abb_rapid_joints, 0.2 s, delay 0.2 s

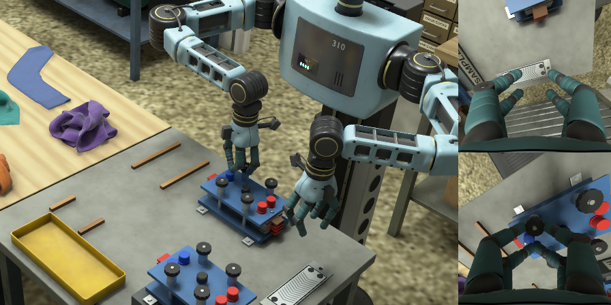R joints 85 26 -93 115 -96 87 -155, 364 -28 110, 0 0 -100, 44 90 0, 21, tips 19 -18 130, 19 19 130, -19 5 126, -19 -5 126. L joints 84 61 -84 115 -93 92 -143, 432 231 144, 0 0 -100, -96 29 0, 37, tips 19 27 131, 19 -27 131, -19 -27 131, -19 27 131. Torso joints 744. Base. Camera 1442 819 1125, -63 -52 -58, -68 73 9
T_ROB_R: MoveAbsJ [85.5,26.4,-93.3,114.9,-95.9,86.8,-155.1], vmax, fine, tool0;
T_ROB_R: g_MoveTo 20.9;
T_ROB_R: Set_thumb [18.5,-18.2,129.7];
T_ROB_R: Set_index [18.6,18.9,130.4];
T_ROB_R: Set_middle [-18.6,4.9,126.5];
T_ROB_R: Set_ring [-18.6,-4.7,126.2];
T_ROB_L: MoveAbsJ [84.0,60.6,-84.3,115.0,-92.5,91.6,-142.7], vmax, fine, tool0;
T_ROB_L: g_MoveTo 37.4;
T_ROB_L: Set_thumb [18.6,27.0,131.1];
T_ROB_L: Set_index [18.6,-26.7,131.1];
T_ROB_L: Set_middle [-18.6,-27.0,131.1];
T_ROB_L: Set_ring [-18.6,27.0,131.1];
Set_torso [743.7];
Set_base [0.0,0.0,0.0];

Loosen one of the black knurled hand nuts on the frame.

T_ROB_R: MoveAbsJ [85.8,27.6,-93.4,116.7,-95.7,86.8,-133.4], vmax, fine, tool0;
T_ROB_R: g_MoveTo 27.9;
T_ROB_R: Set_thumb [18.6,-22.7,130.2];
T_ROB_R: Set_index [18.6,23.6,130.7];
T_ROB_R: Set_middle [-18.6,9.6,126.9];
T_ROB_R: Set_ring [-18.6,-9.1,126.8];
T_ROB_L: MoveAbsJ [84.1,60.6,-84.2,115.0,-92.4,91.6,-142.7], vmax, fine, tool0;
T_ROB_L: g_MoveTo 38.0;
T_ROB_L: Set_thumb [18.6,26.8,131.2];
T_ROB_L: Set_index [18.6,-27.5,131.3];
T_ROB_L: Set_middle [-18.6,-27.8,131.3];
T_ROB_L: Set_ring [-18.6,28.1,131.3];
Set_base [-0.1,0.1,0.0];
